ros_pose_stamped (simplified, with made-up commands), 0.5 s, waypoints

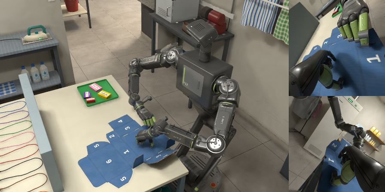R 332 -64 26, 3 54 -84, 6 84 54, 29, tips 16 16 107, 16 76 107, 6 44 74, -10 40 66, -22 39 60. L 441 1 11, 0 0 -100, -44 90 0, 42, tips 14 -8 117, 15 -85 118, 6 -44 74, -10 -40 66, -22 -39 60. Base. Camera 1084 892 1180, -47 -65 -60, -81 59 0
right_pose: {position: {x: 0.3320, y: -0.0640, z: 0.0261}, orientation: {x: 0.033, y: 0.959, z: 0.280, w: 0.005}}
right_gripper: {position: 0.0292}
right_thumb: {thumb_x: 0.0157, thumb_y: 0.0157, thumb_z: 0.1070}
right_index: {index_x: 0.0161, index_y: 0.0761, index_z: 0.1075}
right_middle: {middle_x: 0.0062, middle_y: 0.0435, middle_z: 0.0741}
right_ring: {ring_x: -0.0098, ring_y: 0.0400, ring_z: 0.0660}
right_little: {little_x: -0.0215, little_y: 0.0390, little_z: 0.0596}
left_pose: {position: {x: 0.4408, y: 0.0013, z: 0.0106}, orientation: {x: -0.225, y: 0.974, z: 0.001, w: 0.002}}
left_gripper: {position: 0.0415}
left_thumb: {thumb_x: 0.0139, thumb_y: -0.0081, thumb_z: 0.1169}
left_index: {index_x: 0.0154, index_y: -0.0854, index_z: 0.1180}
left_middle: {middle_x: 0.0059, middle_y: -0.0438, middle_z: 0.0740}
left_ring: {ring_x: -0.0098, ring_y: -0.0403, ring_z: 0.0659}
left_little: {little_x: -0.0216, little_y: -0.0387, little_z: 0.0600}
base: {forward: 0.0000, left: 0.0000, turn_left: 0.000}

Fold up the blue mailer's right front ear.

right_pose: {position: {x: 0.3325, y: -0.0647, z: 0.0239}, orientation: {x: 0.033, y: 0.959, z: 0.281, w: 0.006}}
right_gripper: {position: 0.0269}
right_thumb: {thumb_x: 0.0167, thumb_y: 0.0167, thumb_z: 0.1060}
right_index: {index_x: 0.0158, index_y: 0.0761, index_z: 0.1081}
right_middle: {middle_x: 0.0063, middle_y: 0.0435, middle_z: 0.0742}
right_ring: {ring_x: -0.0099, ring_y: 0.0400, ring_z: 0.0660}
right_little: {little_x: -0.0213, little_y: 0.0391, little_z: 0.0597}
left_pose: {position: {x: 0.4379, y: 0.0010, z: -0.0036}, orientation: {x: -0.226, y: 0.974, z: -0.002, w: -0.004}}
left_gripper: {position: 0.0266}
left_thumb: {thumb_x: 0.0190, thumb_y: -0.0129, thumb_z: 0.1178}
left_index: {index_x: 0.0143, index_y: -0.0872, index_z: 0.1180}
left_middle: {middle_x: 0.0060, middle_y: -0.0433, middle_z: 0.0740}
left_ring: {ring_x: -0.0098, ring_y: -0.0403, ring_z: 0.0662}
left_little: {little_x: -0.0214, little_y: -0.0387, little_z: 0.0601}
